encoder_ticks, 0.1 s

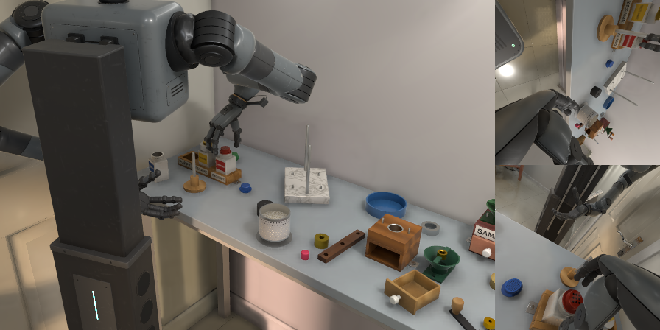R joints 46 39 -61 88 97 -85 -95, 458 -89 117, -1 0 -100, -81 59 1, 69, tips 17 4 124, 27 89 125, 6 90 124, -13 40 67. L joints -57 30 -41 123 96 -31 42, 100 -67 143, 20 -91 35, -35 27 90, 96, tips 17 13 122, 29 -106 123, 6 -107 125, -18 -107 121. Torso joints 867. Base. Camera -967 -680 818, 84 30 -45, 34 -94 0
2573,2495,1359,3053,3155,1084,964,69,17,4,124,27,89,125,6,90,124,-13,40,67,1396,2384,1581,3451,3135,1698,2526,96,17,13,122,29,-106,123,6,-107,125,-18,-107,121,867,0,0,2048

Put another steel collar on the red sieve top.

2574,2528,1382,3100,3172,1074,999,69,17,4,124,27,90,125,6,90,125,-13,40,67,1396,2384,1580,3451,3135,1698,2525,96,17,13,122,29,-106,123,6,-107,125,-18,-107,121,867,0,0,2048
